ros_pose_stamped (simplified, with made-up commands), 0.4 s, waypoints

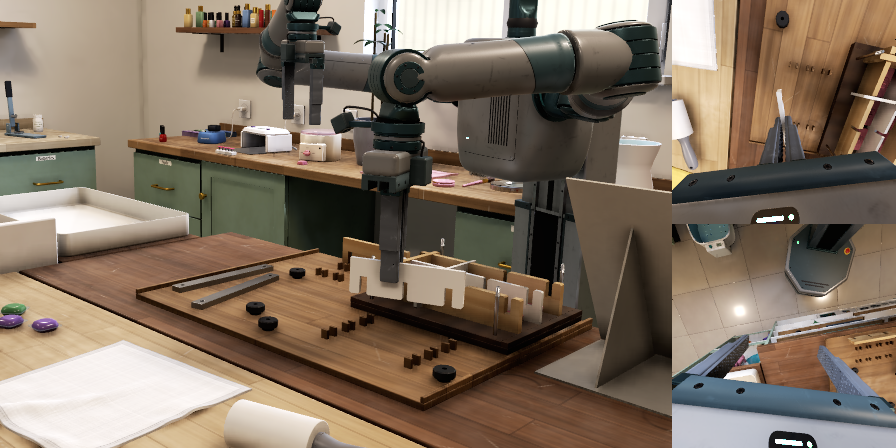R 468 -232 274, 0 0 -100, 0 100 0, 128. L 683 521 132, 1 1 -100, -78 -63 -1, 5. Base. Camera 1249 1431 425, -46 -87 -21, -89 46 3
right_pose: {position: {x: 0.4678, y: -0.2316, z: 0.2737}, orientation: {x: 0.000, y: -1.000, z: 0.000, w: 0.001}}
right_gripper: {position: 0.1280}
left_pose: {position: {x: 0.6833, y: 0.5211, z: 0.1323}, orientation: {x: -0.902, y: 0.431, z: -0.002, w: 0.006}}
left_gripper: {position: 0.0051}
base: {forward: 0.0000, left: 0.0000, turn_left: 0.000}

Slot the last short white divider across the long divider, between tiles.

right_pose: {position: {x: 0.4675, y: -0.2315, z: 0.2737}, orientation: {x: 0.000, y: -1.000, z: 0.000, w: 0.001}}
left_pose: {position: {x: 0.5715, y: 0.4832, z: 0.1526}, orientation: {x: -0.998, y: 0.061, z: 0.001, w: 0.002}}
left_gripper: {position: 0.0002}
